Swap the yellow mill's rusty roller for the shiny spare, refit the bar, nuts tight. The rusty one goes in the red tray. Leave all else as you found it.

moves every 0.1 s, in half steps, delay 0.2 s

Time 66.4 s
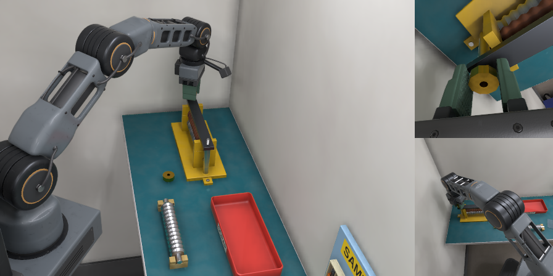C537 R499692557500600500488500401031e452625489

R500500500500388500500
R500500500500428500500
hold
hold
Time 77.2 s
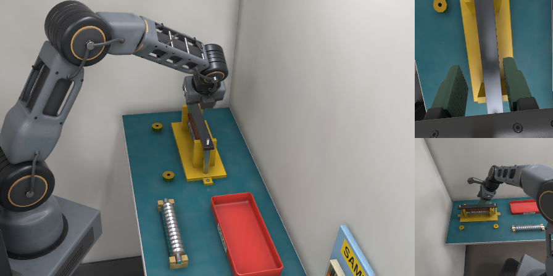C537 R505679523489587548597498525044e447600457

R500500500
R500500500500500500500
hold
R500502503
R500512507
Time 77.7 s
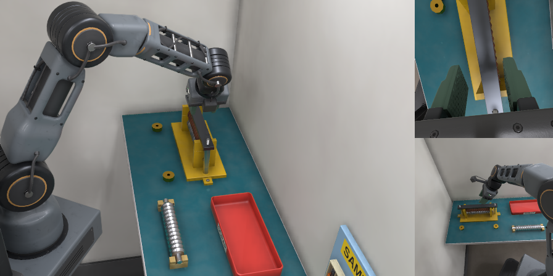C537 R506679521489587549598500522044e448601456

R497526515
R494544525
R493558534
R491562536
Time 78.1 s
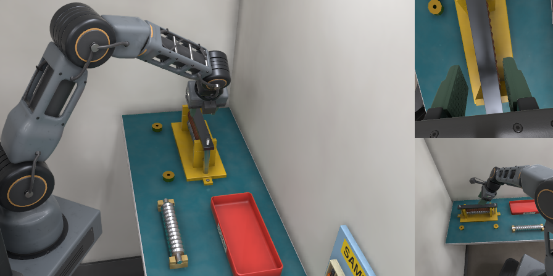C537 R506683524489587549598500522044e449602457

R493558534
R494544525
R497528515
R498510506
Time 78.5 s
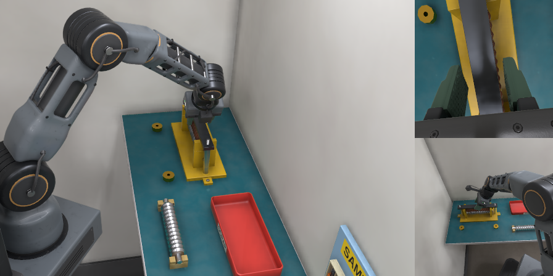C537 R504696531489587549598500522044e453606463

hold
hold
R500500500500500500472
hold
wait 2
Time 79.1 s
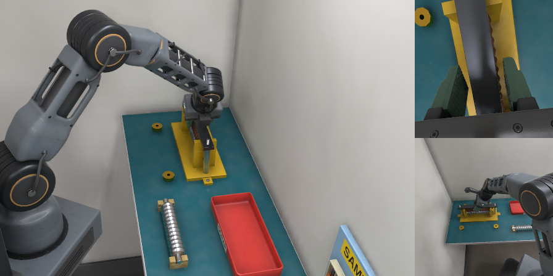C537 R504698532489587549598500522044e454608465

hold
hold
hold
hold
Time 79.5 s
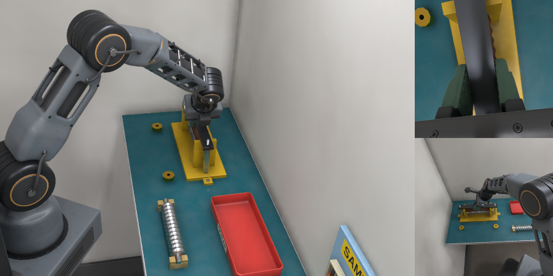C537 R504698532489587549598500522028e454608465

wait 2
R501482498
R498464499
R490448497
R475446494
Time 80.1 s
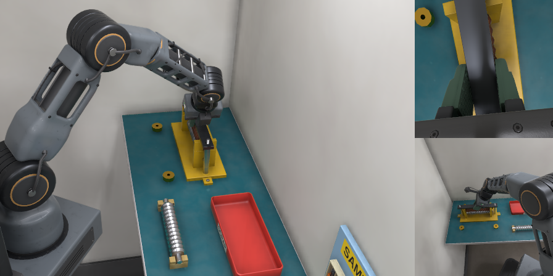C537 R504696532489587549598500522027e454608465

R445458487
R420474481500500500500
R405490478
R400500477
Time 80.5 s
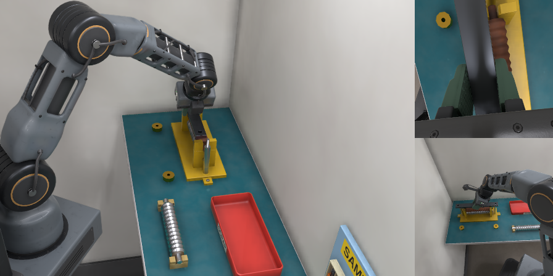C537 R497687530490587549598500522028e447602461

R402518478
R412542481
R435568485
R459586488
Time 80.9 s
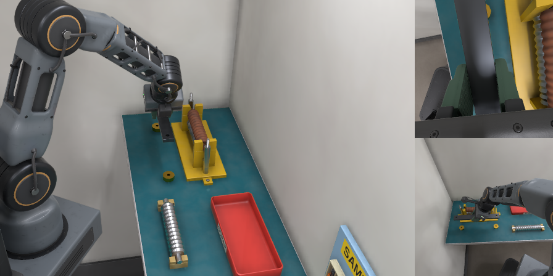C537 R476690526489587549598500522027e435596455

R481596492
R494592495
R500568497
R501542498
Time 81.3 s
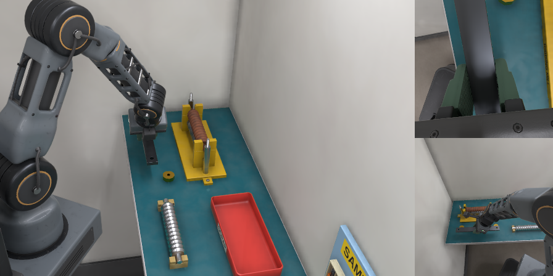C537 R469708524489586549598500522027e438598460

R501516498
hold
hold
hold
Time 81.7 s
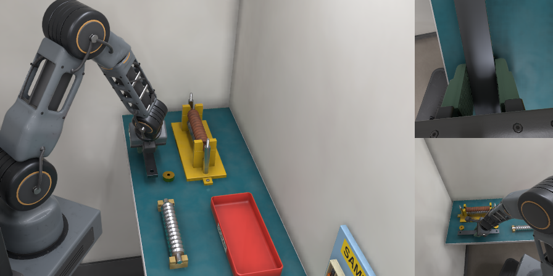C537 R469717524489586549598500522027e444603466

R500498500
R500500500
R498506499
R498510499
R498510499
R500506500
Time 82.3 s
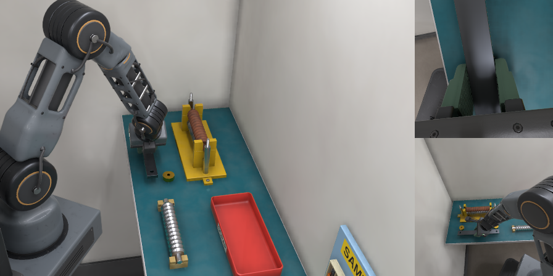C537 R469717524489586549598500522027e444603466

hold
hold
R500498500
hold
hold
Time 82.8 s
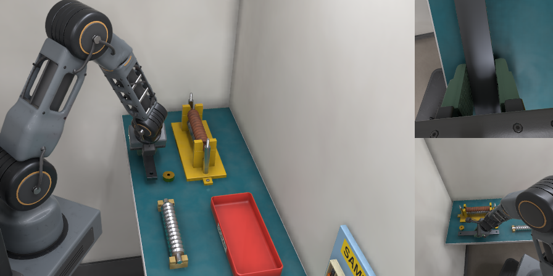C537 R469719524489586549598500522027e445604467

hold
R500500500500500500518
hold
hold
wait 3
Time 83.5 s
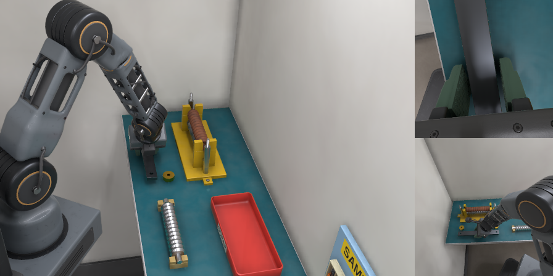C537 R469719524489586549598500522041e445604467

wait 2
R501486491
R504470481498500499503
R506442475498500496500
R508422476500500493500
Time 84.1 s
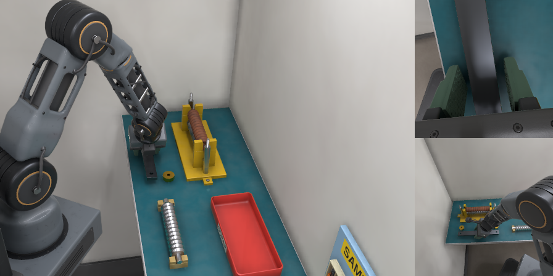C537 R469718524489586549598500522045e444603466

R509406484499500487500
R510404493499502484500
R529410504498502482500
R553426509498500479500
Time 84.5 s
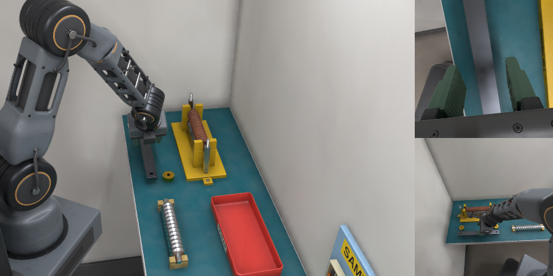C537 R470703519494587549597495522048e435596455

R581452511496500478500
R594478514497502480500
R598496514498502482500
R591502514499500484500
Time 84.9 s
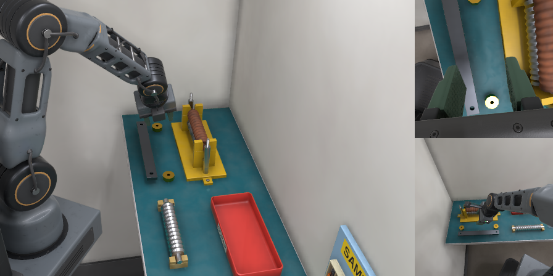C537 R480687520507588547596481522048e429593449

R567504509499500487500
R543504506499502492500
R519502504
R506500502
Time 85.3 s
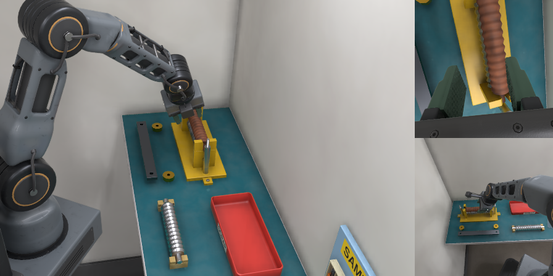C537 R498687523517587546593471521048e437596454

hold
hold
R503518510
R507538517
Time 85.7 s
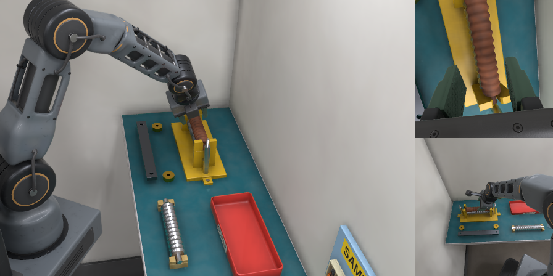C537 R501687523519587546593469521048e439597455

R512562531500498500500
R513572537
R512562531
R509542519
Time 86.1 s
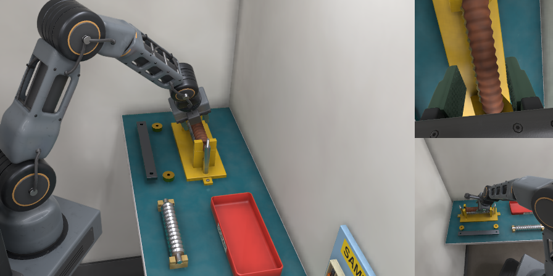C537 R503696528518587546593469521048e443600460

R504518508
hold
hold
R500500500500500500466
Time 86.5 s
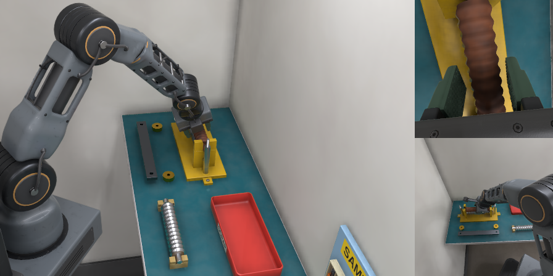C537 R504704531518587546593469521048e449605466

hold
hold
hold
hold
hold
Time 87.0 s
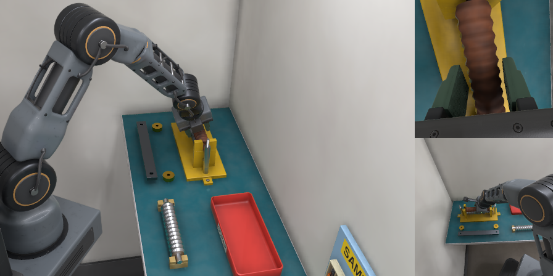C537 R504704531518587546593469521038e449605466

hold
hold
R497480500
R497456500
R498420499
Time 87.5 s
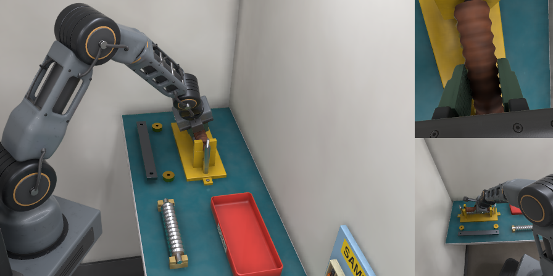C537 R505704531519587546593469521032e449605466

R501394488
R511402461502500501500
R525426432500500503500
R534458409501500506500
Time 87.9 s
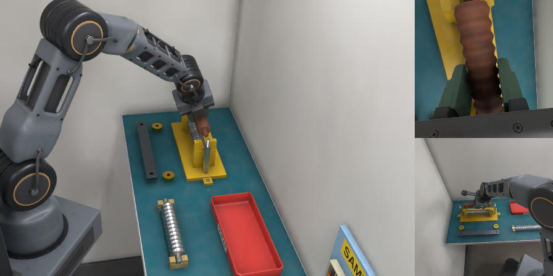C537 R504688530518587545593470522032e444601461

R538478399501500506500
R537490394498500506500
R537494394498500506500
R536494395499500504500
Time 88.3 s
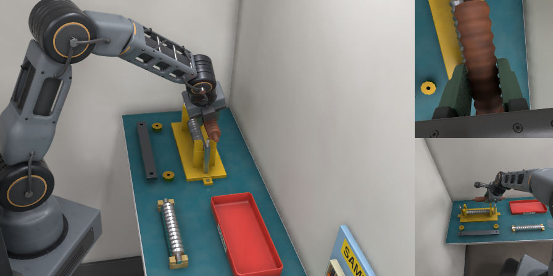C537 R511682511514588546594474522032e441597451

R536494395499500504500
R536494395498500506500
R537496394498500506500
R537496394499500504500
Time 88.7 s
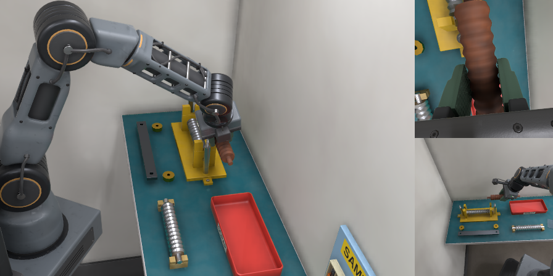C537 R519682490510589545595478523032e443596445

R537498394499500504500
R535508397498500506500
R536522400498500506500
R531544409498500506500
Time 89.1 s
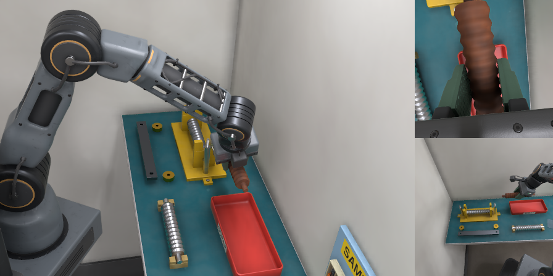C537 R526682468506590544596482523032e448598439

R525562424
R519578447498502503500
R512582467
R505566484499500502500
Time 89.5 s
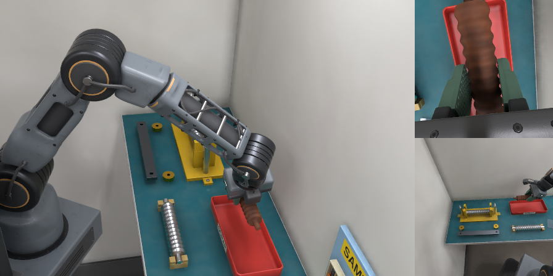C537 R532694451502590543596487523032e458603434

R500542493
R498516499
hold
R500494500
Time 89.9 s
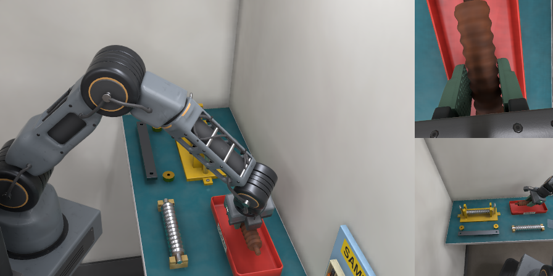C537 R533707448501591542597488523032e466609432

hold
R501498498
R501512498
R501528498
R501538498
